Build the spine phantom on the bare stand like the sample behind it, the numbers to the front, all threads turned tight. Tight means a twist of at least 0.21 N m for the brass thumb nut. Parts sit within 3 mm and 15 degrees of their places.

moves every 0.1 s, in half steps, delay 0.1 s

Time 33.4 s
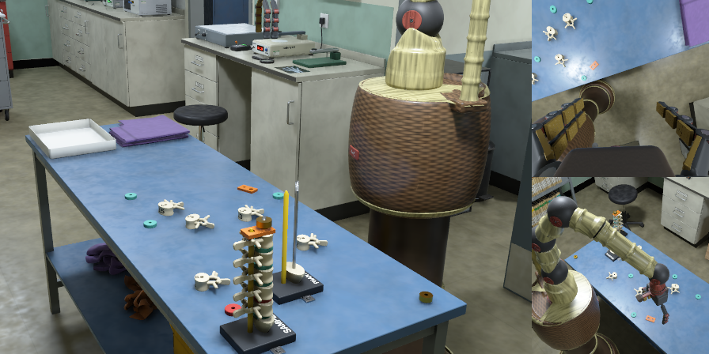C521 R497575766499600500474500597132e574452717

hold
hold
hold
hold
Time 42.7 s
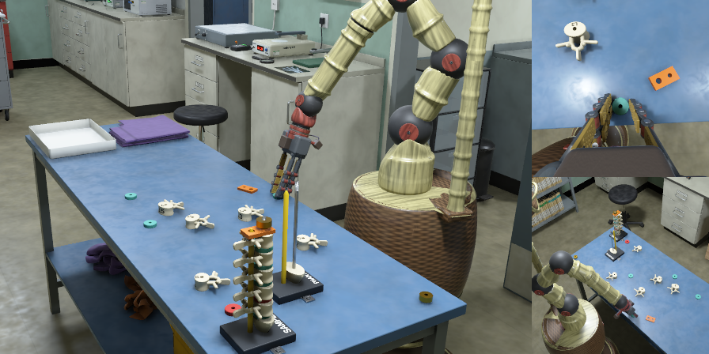C521 R511682705469594482450500587035e593534701

hold
hold
hold
R502472500
R502440493
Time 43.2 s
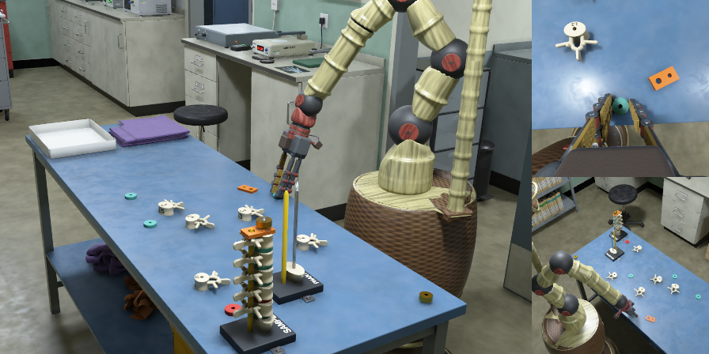C521 R511682705469594482450500587034e593534701

R501408471
R505396443
R505400410
R506412383
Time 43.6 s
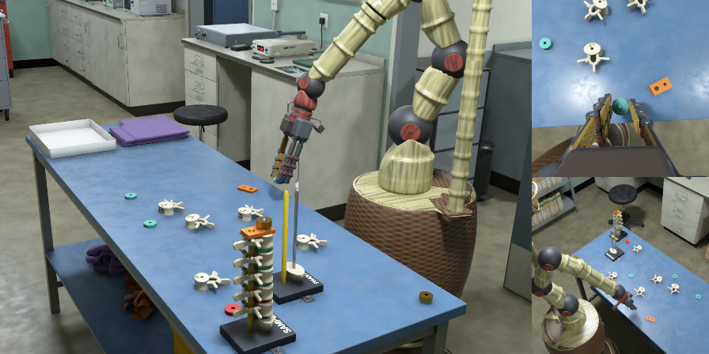C521 R511665697469593483450499587034e604527697

R507422369498500499500
R508424364
R508426366
R508426366
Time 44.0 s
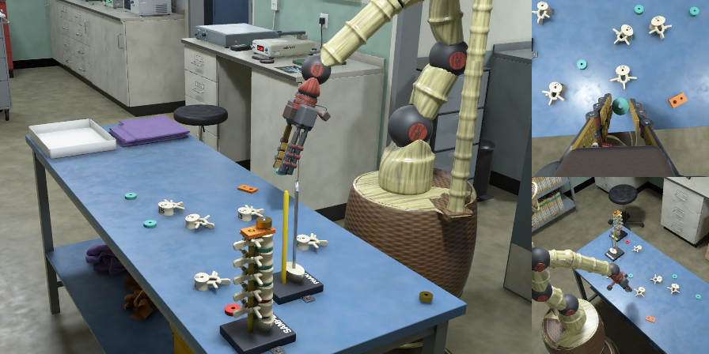C521 R512649671469594484451499587034e616523699

R506426367
R506424365
R506424365
R508424364498500500500
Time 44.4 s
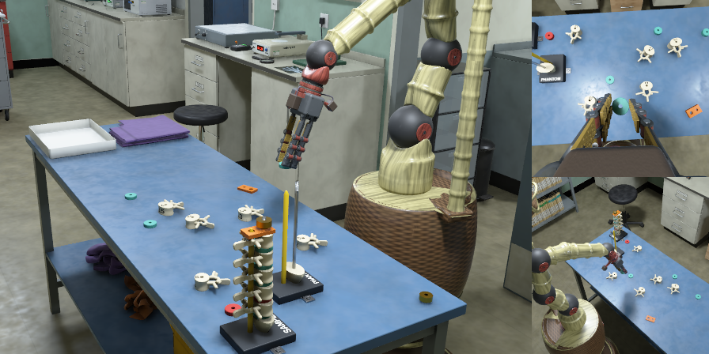C521 R514635644469593483451499587034e616521702

R508426364
R508424364
R506426365
R505428363
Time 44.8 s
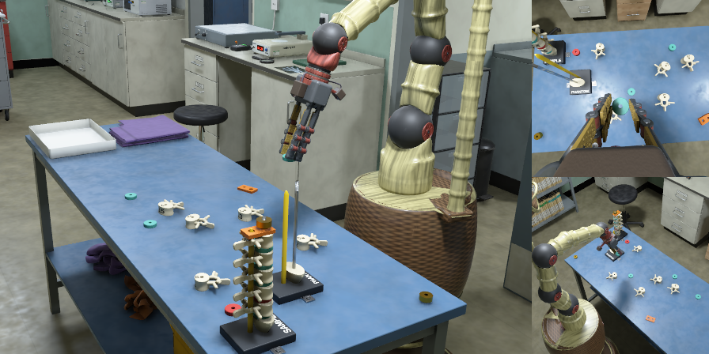C521 R515621617469593483451499587034e608520699

R506438358
R506450356
R506468358
R507482369
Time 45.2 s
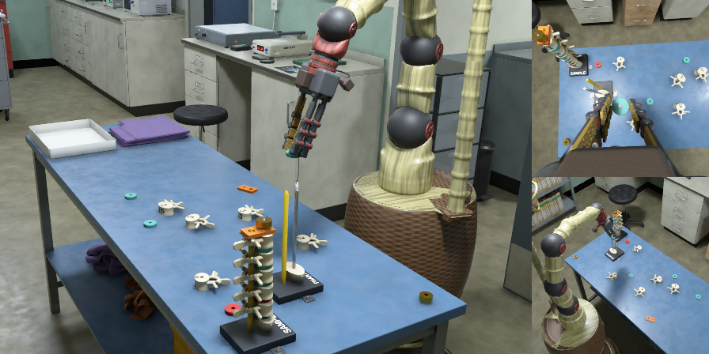C521 R516610589469594483451499587034e598520686

R505492396
R503498429
R503498468
R502496493
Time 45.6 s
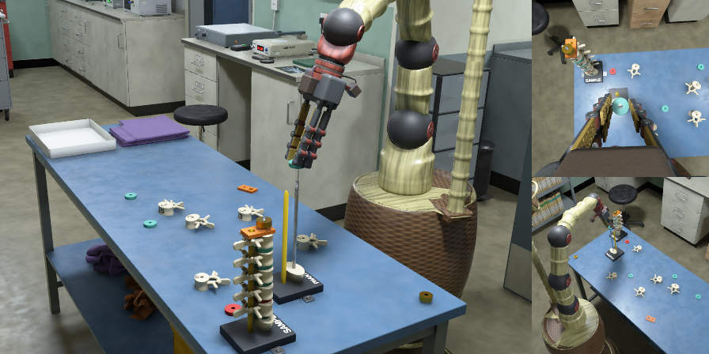C521 R517609569469594483451500587034e591523672

hold
hold
hold
R501514496
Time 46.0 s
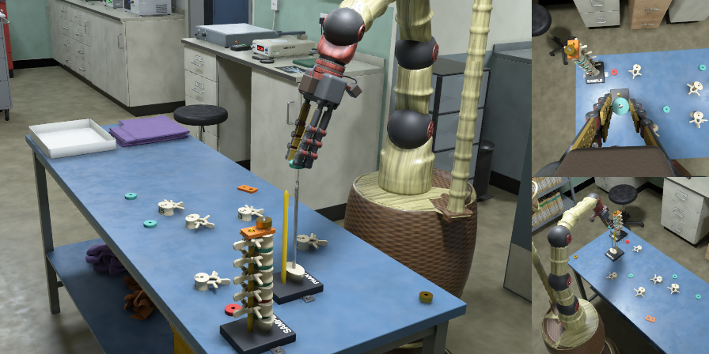C521 R517609569469593482450500587034e590523671

R503528495
R503534497
R504524501
R503514503
